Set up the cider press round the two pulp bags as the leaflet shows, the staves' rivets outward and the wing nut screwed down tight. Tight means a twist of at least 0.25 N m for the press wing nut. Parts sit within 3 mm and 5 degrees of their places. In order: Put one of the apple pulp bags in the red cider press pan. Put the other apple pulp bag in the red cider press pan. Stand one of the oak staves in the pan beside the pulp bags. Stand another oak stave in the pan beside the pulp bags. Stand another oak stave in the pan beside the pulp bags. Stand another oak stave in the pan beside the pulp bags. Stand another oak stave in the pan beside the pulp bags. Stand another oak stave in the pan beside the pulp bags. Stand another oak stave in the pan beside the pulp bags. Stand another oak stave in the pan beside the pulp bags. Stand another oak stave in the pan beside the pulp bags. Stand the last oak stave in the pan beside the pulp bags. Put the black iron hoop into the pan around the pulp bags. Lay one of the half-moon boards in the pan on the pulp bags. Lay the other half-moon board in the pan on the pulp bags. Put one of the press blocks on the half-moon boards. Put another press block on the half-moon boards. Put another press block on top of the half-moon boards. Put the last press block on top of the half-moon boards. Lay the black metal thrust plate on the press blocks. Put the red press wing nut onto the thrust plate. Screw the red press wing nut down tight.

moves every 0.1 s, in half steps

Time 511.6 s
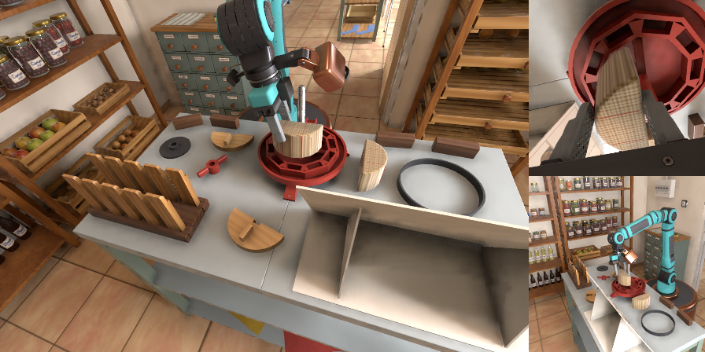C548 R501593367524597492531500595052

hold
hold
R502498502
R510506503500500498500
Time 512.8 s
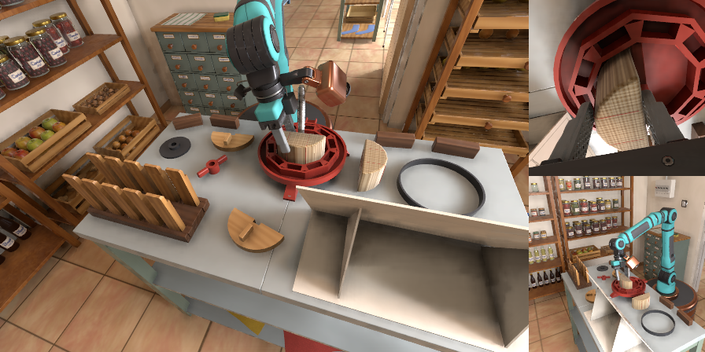C548 R503603368525596492531499595052

R500504502
hold
hold
R500500502500498500514
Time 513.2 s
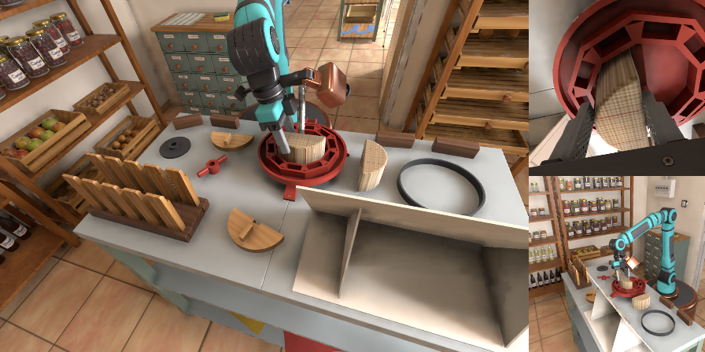C548 R503604368525596492531499595052

R500500502500498500506
hold
hold
hold
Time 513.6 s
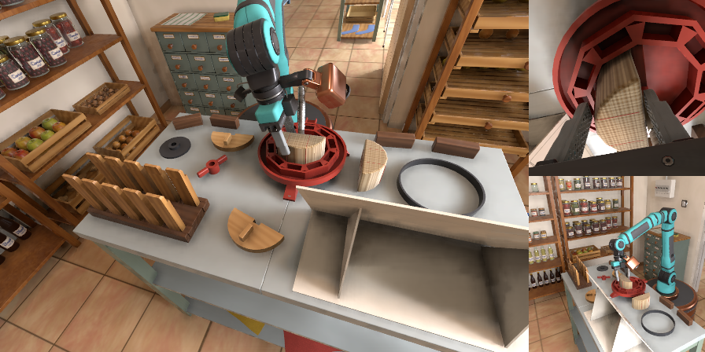C548 R503604368525596493530499595058

hold
R500488502
R500470502
R500442502
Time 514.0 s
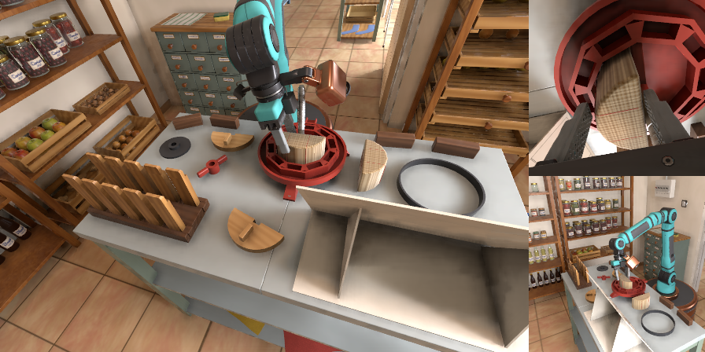C548 R503602368526596493530499595058

R502414502
R502386502
R502362502
R500350502500502500500
